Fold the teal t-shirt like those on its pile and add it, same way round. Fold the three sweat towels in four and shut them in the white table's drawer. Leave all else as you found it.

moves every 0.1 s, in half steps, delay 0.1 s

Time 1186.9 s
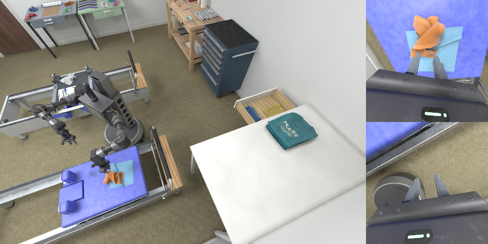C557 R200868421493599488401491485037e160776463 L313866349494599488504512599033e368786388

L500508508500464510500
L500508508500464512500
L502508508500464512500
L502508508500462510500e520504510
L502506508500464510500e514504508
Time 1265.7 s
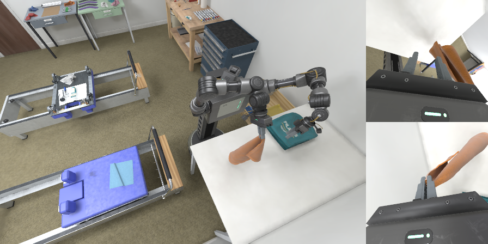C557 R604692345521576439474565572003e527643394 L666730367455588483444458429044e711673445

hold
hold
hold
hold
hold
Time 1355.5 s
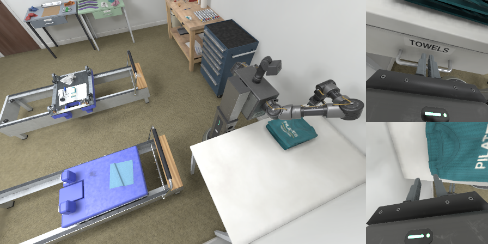C557 R768763452533594511418534454033e740683386 L734835486531549418407500465014e686775592

L478460560514500506515
R500500498 L482450552514500506500
L484446546514500506507
L484442542514500506500
L484438540516502506507e504420528
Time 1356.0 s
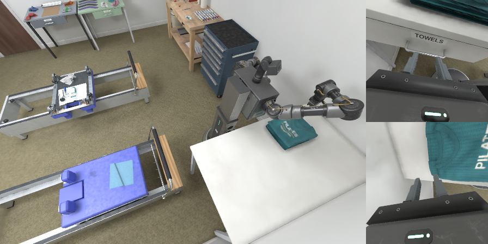C557 R768763452533594511418534454033e740684386 L729824500529559425407500464043e683761604

L484440540516502506500e504420522
L486438540516500506503e502416520
L486438538514500506500e498418518
L486438538516500506500
L488438538516502506500
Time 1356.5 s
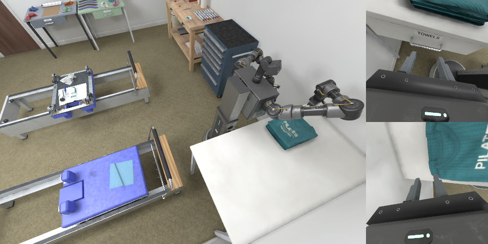C557 R768763452533594511418534454033e740683386 L725808510525570433407500464053e683741611

L488436536516502506505
L490434536516500506500
L490438534516500506500
L492448526512500506500
L494464518508500504500
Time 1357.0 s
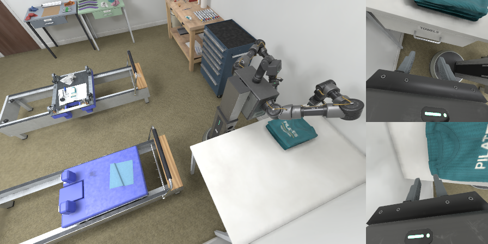C557 R768763452533594511418534454033e740683386 L722791520522580444407500464058e681720612

L498482508
hold
hold
Le502490494
hold
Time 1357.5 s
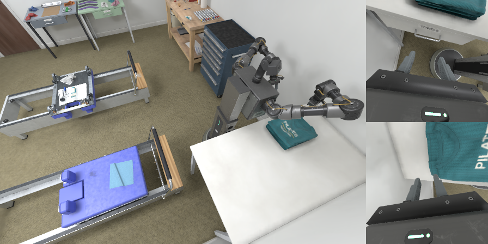C557 R768763452533594511418534454033e740683386 L721788521521581446407500464058e680715612

hold
hold
hold
hold
hold
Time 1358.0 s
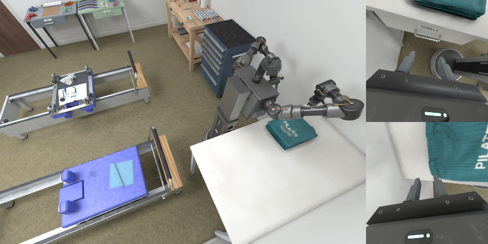C557 R768763452533594511418534454033e740684386 L721788521521582446407500464058e680713612

hold
hold
hold
hold
hold
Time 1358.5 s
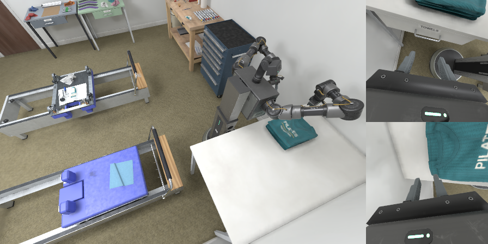C557 R768763452533594511418534454033e740684386 L721788521521582446407500464058e680713612

done
